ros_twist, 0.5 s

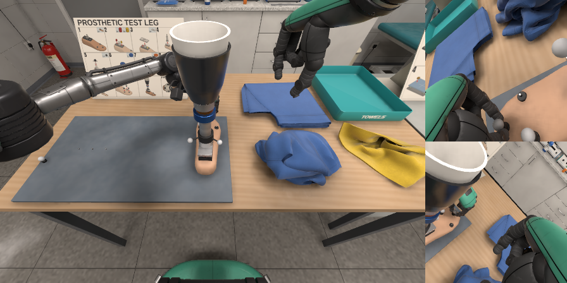R 418 -130 1106, -1 0 -100, 97 26 -1, 24, tips 15 20 124, 15 74 125, 6 44 74, -10 40 66, -22 39 59. L 601 16 853, 2 -1 -100, -17 99 -1, 3, tips 15 -33 124, 16 -57 126, 7 -45 64, -10 -42 57, -22 -42 52. Base. Head 0 42. Camera 147 0 1268, 64 0 -77, 0 -100 0

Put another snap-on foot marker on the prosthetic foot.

right_twist: {linear: {x: 0.000, y: 0.000, z: 0.000}, angular: {x: 0.00, y: 0.00, z: 0.00}}
right_gripper: {position: 0.025}
right_thumb: {thumb_x: 0.000, thumb_y: 0.000, thumb_z: 0.000}
right_index: {index_x: 0.000, index_y: 0.000, index_z: 0.000}
right_middle: {middle_x: 0.000, middle_y: 0.000, middle_z: 0.000}
right_ring: {ring_x: 0.000, ring_y: 0.000, ring_z: 0.000}
right_little: {little_x: 0.000, little_y: 0.000, little_z: 0.000}
left_twist: {linear: {x: 0.000, y: 0.000, z: 0.000}, angular: {x: 0.00, y: 0.00, z: 0.00}}
left_gripper: {position: 0.006}
left_thumb: {thumb_x: -0.002, thumb_y: 0.020, thumb_z: 0.005}
left_index: {index_x: -0.002, index_y: -0.018, index_z: 0.006}
left_middle: {middle_x: 0.000, middle_y: 0.000, middle_z: 0.000}
left_ring: {ring_x: 0.000, ring_y: 0.000, ring_z: 0.000}
left_little: {little_x: 0.000, little_y: 0.000, little_z: 0.000}
cmd_vel: {linear: {x: 0.000, y: 0.000}, angular: {z: 0.000}}
head: {pan: 0.00, tilt: 0.00}
